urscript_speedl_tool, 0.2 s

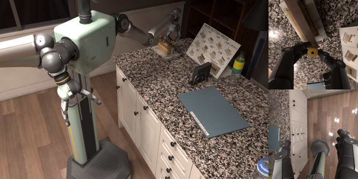R -205 736 757, 39 90 -18, -83 26 -49, 126, tips 0 -75 145, 23 74 147, 0 74 147, -23 74 147. L 332 1017 1897, 0 100 0, 100 0 2, 23, tips 0 20 145, 23 -14 145, 0 -21 147, -23 -77 145. Base. Camera 1187, 1 63 77, 100 -1 0

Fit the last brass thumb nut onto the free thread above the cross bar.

speedl(in_tool([0.000, 0.000, 0.000, 0.00, 0.00, 0.00]), a=5) # right
rq_move(0) # right
set_thumb([0.000, 0.000, 0.000]) # right
set_index([0.000, 0.000, 0.000]) # right
set_middle([0.000, 0.000, 0.000]) # right
set_ring([0.000, 0.000, 0.000]) # right
speedl(in_tool([0.007, 0.005, 0.020, 0.00, 0.00, 0.00]), a=5) # left
rq_move(237) # left
set_thumb([0.000, 0.000, 0.000]) # left
set_index([0.000, 0.000, 0.000]) # left
set_middle([0.000, 0.000, 0.000]) # left
set_ring([0.000, 0.000, 0.000]) # left
set_base([0.000, 0.000, 0.00])
